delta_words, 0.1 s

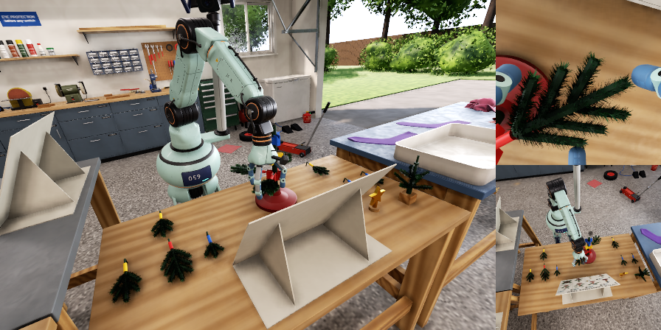R 23 389 639, -1 100 -7, -98 -2 -18, 102, tips 0 -61 147, 51 28 147, -51 28 147. Base. Camera 537, -4 43 90, 100 8 0

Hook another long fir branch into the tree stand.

R down 8 near 1 tipaway 1 close 14t500505500i489495500m511495500 B500500500
